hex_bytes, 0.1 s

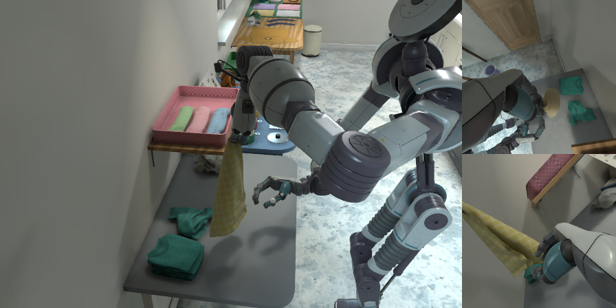R 107 956 1114, -66 19 -72, -74 -3 67, 26, tips 21 36 153, 30 82 154, 6 83 154. L 8 637 1058, -17 86 49, -6 -50 86, 0, tips 21 -50 154, 30 -67 155, 6 -62 154. Base. Camera 1892, -1 56 83, 100 1 0

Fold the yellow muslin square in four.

80A839824886812803C6E8008008008007F87F3800800800800800800800800800FFF800800800800800800800800800800800800
